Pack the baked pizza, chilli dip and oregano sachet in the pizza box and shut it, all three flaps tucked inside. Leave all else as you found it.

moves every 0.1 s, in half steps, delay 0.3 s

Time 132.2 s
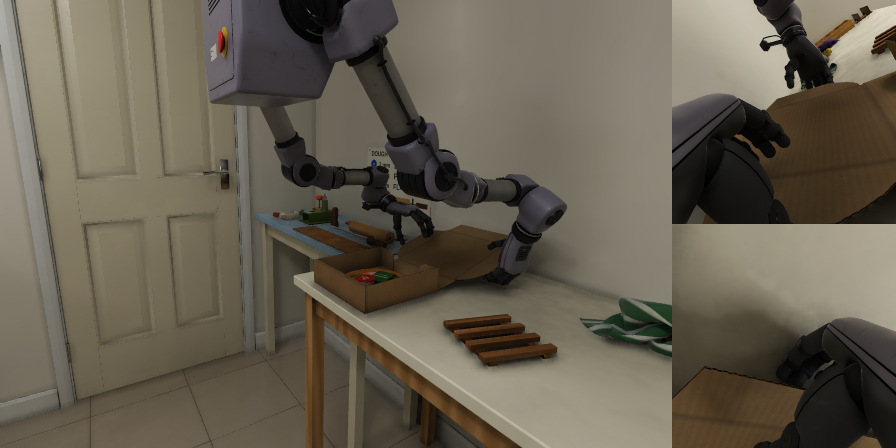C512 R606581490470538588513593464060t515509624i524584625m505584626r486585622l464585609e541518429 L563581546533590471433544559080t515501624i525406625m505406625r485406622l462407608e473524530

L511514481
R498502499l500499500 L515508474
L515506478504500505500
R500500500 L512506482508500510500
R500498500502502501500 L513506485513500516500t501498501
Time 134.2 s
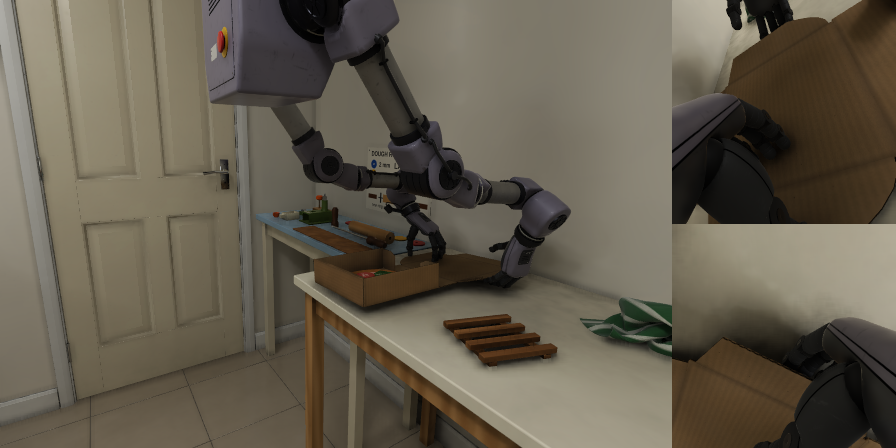C512 R607582489470536588512593467060t515509624i524584625m505585626r486585622l464586609e543518428 L569592539500600500425500566076t515499624i525408625m505408625r485405622l462407608e489521515

L497474501494500484500t500509500i501486498m500484500r499492500l498493497
L497466505492500483500t500510498i501493499m500483498r499492500l498493496
R499498502l500499500 L497464508491500482500t500506499m500488499r499493500l499494497
R499498502l500501500 L494466508492500480500m500495499
R498498503l500502500 L492468509492502480500m500504501r500498500
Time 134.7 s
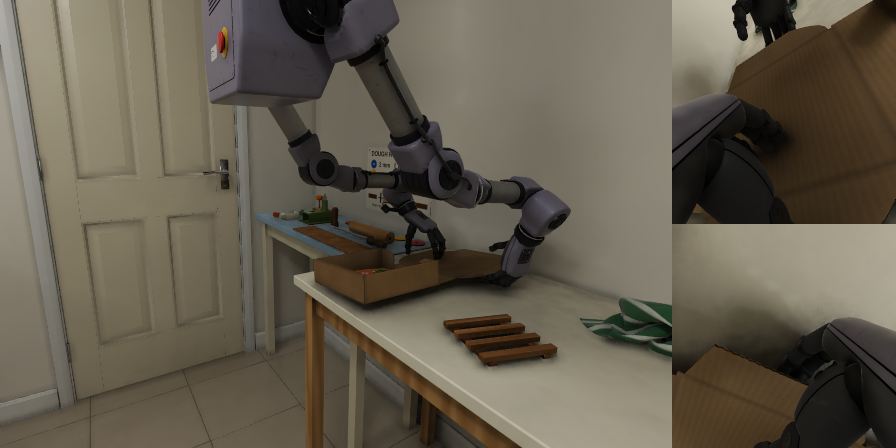C512 R607582489470535589512594467060t515509624i524584625m505585626r486584622l465580610e543518428 L569588539509599496426510566096t515508624i526394624m505394625r484399622l461402606e484524515

R498498506497500501500l500502500 L491468510490502479500m500507501
R498498506l500502500 L487470513490502479500m500506501
R498498506 L483476518488502478500
Rl500501499 L480488518487504477500
R499500502498500499500l500501499 L480496523487502477500m500501500
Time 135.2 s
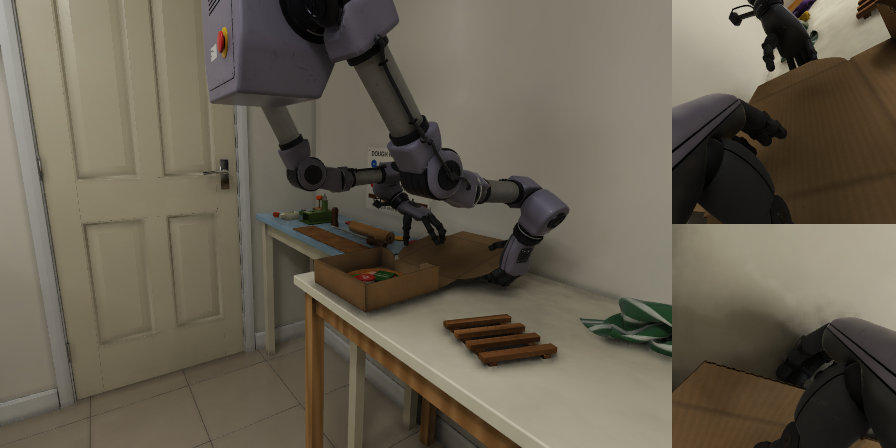C512 R606581490470536588512593466060t515509624i524584625m505585626r486584622l464583610e542517429 L568579541527596488430528565096t515512623i526394624m505391625r484393622l460398603e474527520

Rl500500499 L487500515491502484500
Rl500499500 L494500506497500493500
hold
hold
Rl500498501
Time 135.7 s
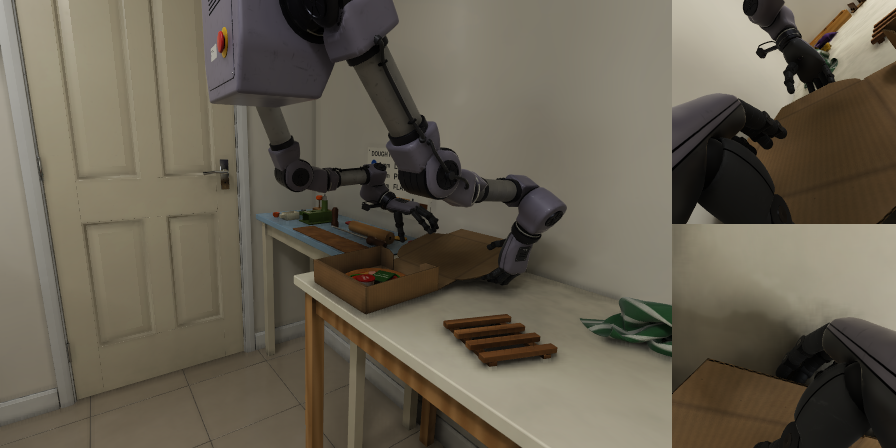C512 R606581491470537588513593466060t515509624i524584625m505585626r486584622l464586609e542518429 L564577545542588479437545564096t515512623i526394624m505393625r484393622l460398603e468527526

hold
hold
Rl501498501
hold
hold
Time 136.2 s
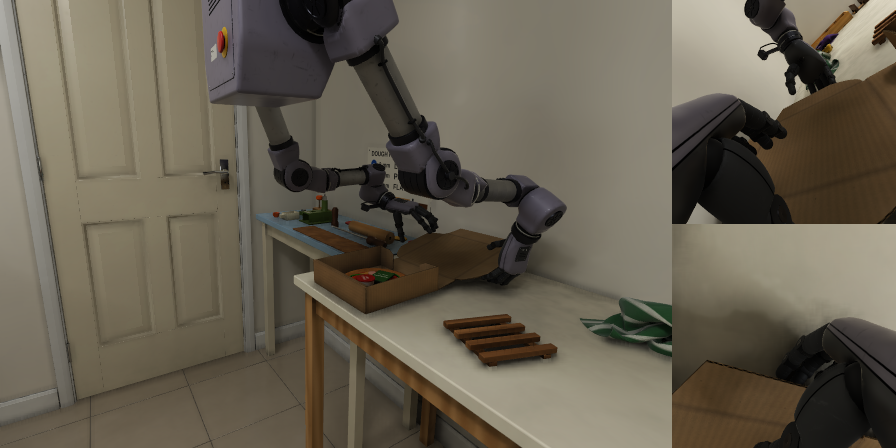C512 R606581491470537588512593466060t515509624i524584625m505585626r486584622l464585609e542518429 L565577544542588480437545563096t515512623i526394624m505393625r484393622l460398603e467527526

hold
Rl500499500
hold
hold
hold
Rl500498500
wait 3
Rl500499500
hold
